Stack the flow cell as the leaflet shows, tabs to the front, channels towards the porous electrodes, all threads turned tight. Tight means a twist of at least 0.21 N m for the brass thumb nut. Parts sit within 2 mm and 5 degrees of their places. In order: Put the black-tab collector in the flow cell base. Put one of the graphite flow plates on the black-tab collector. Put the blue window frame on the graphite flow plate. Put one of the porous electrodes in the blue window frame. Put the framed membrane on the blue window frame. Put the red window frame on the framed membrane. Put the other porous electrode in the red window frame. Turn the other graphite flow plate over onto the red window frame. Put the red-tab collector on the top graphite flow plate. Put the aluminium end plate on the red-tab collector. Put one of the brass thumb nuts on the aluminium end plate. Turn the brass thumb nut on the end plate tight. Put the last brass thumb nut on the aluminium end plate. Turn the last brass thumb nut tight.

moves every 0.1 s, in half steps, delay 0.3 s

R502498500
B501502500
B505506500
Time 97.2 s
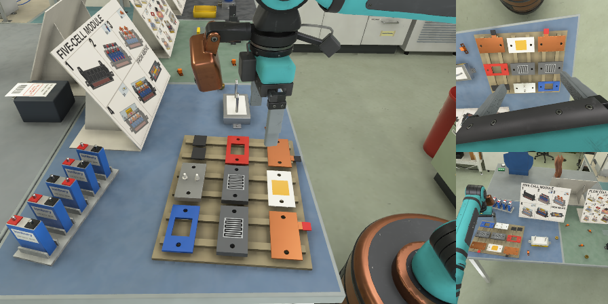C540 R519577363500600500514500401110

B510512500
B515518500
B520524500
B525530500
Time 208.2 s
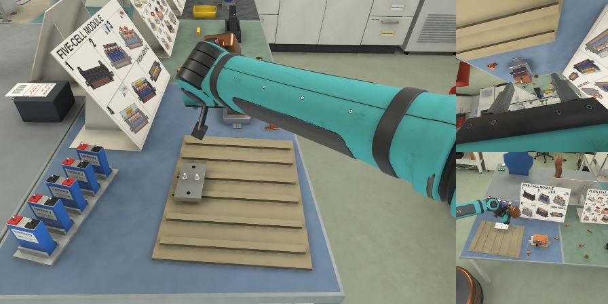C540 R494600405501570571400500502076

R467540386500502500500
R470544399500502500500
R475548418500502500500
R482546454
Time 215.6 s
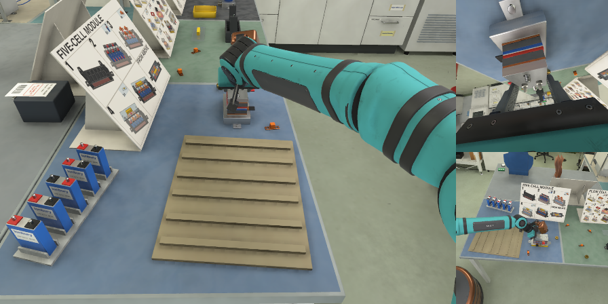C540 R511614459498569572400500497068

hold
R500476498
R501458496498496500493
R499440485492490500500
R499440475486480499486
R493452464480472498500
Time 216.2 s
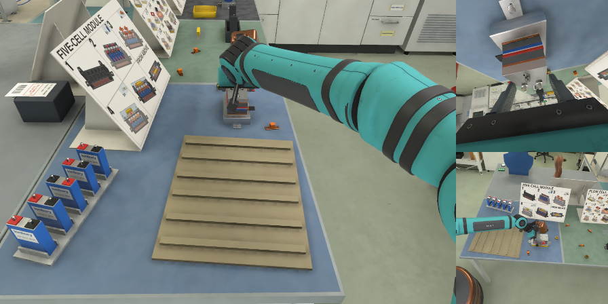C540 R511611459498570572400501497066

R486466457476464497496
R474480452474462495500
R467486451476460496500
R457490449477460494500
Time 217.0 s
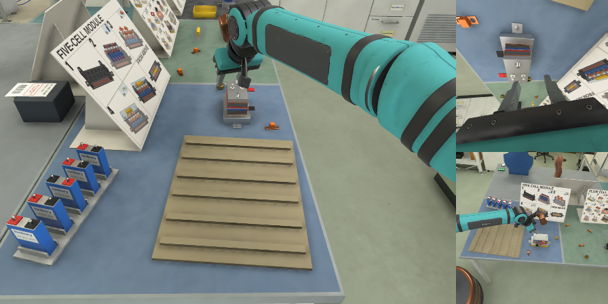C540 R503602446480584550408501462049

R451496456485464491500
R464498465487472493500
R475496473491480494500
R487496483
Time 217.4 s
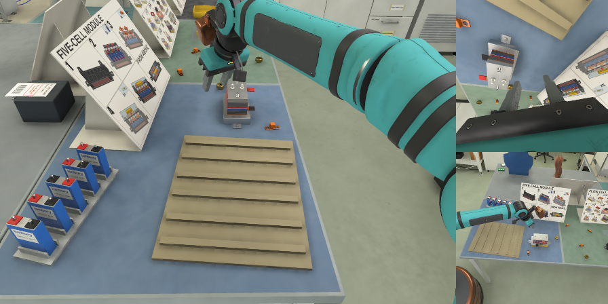C540 R493601436475591534421501439046

R496496491498496500500
hold
hold
hold
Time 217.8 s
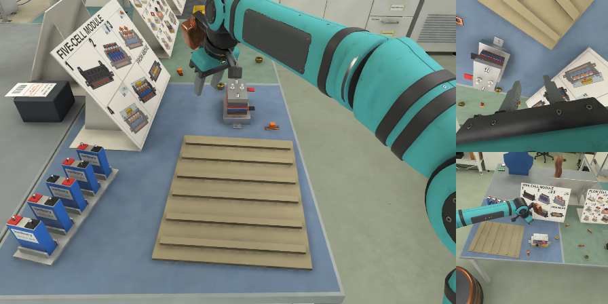C540 R489601433475593528427501432046

hold
B497496500
B492488500
B486479500
R504498503 B480470500
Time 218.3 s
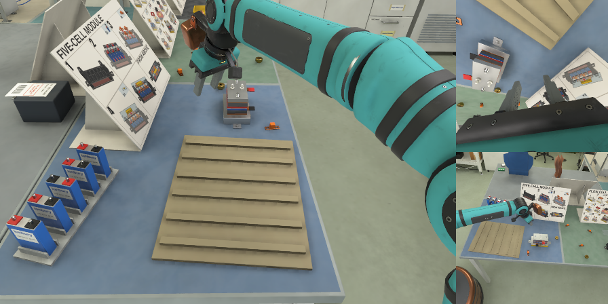C540 R489601433475593527427500432046

B475462499
B470455499
B466450499
B462445500
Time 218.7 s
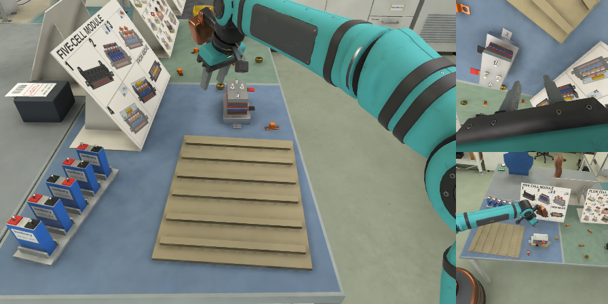C540 R495601445475593528427500432046

B460441500
B458438499
B458438499
B459439499
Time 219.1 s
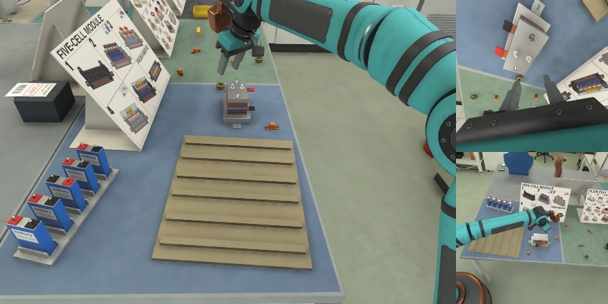C540 R505601465475593527427500432046

B460441499
B462444499
B465448500
B470454500
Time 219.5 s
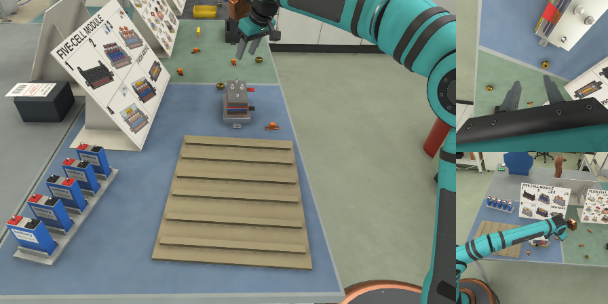C540 R518601492475593527426500432046

B474461499
B479469499
B485478500
B491487500
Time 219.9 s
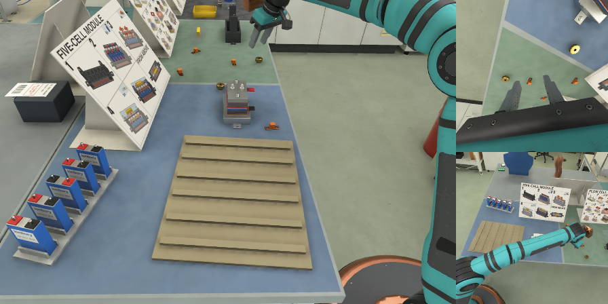C540 R530601516475593527426500432046

hold
hold
hold
hold
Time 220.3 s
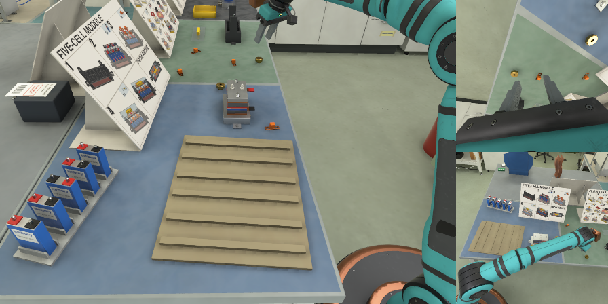C540 R534601523475593527426500432046

R496504491496494497500
R488512479495486495500
R476522465492478490500
R469530458488472488500
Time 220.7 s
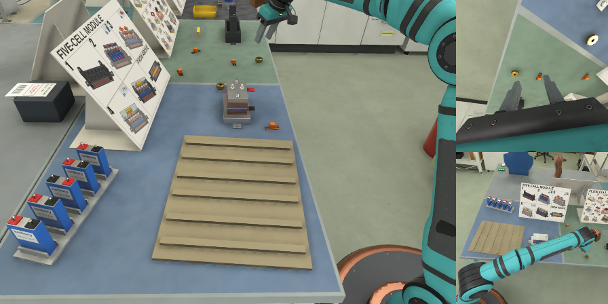C540 R534601523475593527427500432046

R460534452487466485500
R453534446487462483500
R448530443487460483500
R442526442489458482500
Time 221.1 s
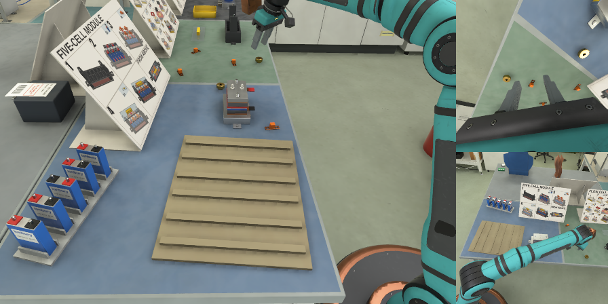C540 R528606516478596518438500421046

R436524443489458482500
R431520444491458482500
R427512445493458484500
R425512447495458485500
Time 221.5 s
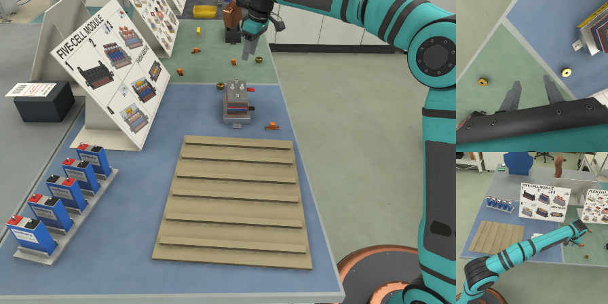C540 R518612506486599507460500408046

R426516449497460485500
R435520455497466485500
R455528467498476489500
R475530481499486496500
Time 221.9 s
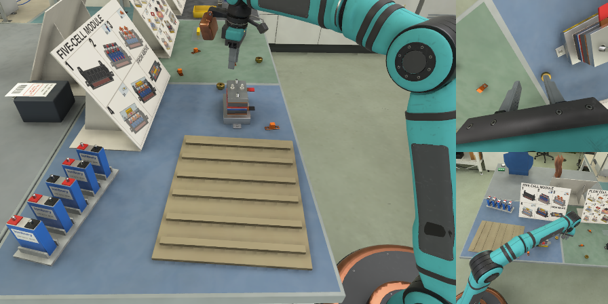C540 R505615497495600501485500401046

R493522493
hold
R500500498500500500500
hold
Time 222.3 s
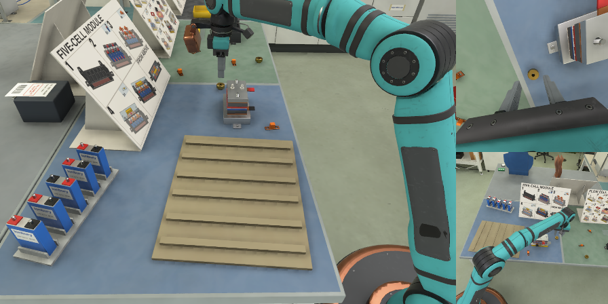C540 R498620493500600500496500400046

hold
R500514498
R501532496
R501544496
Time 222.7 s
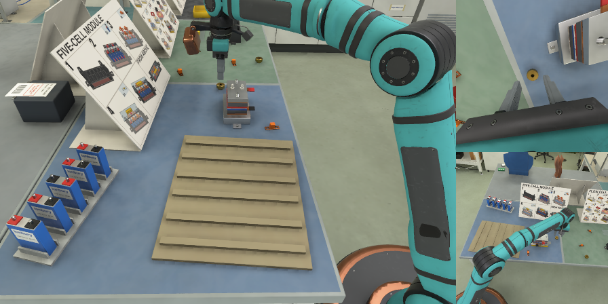C540 R498621493500600500496500400046

R501542496
R502534498
R502530498
R502518498
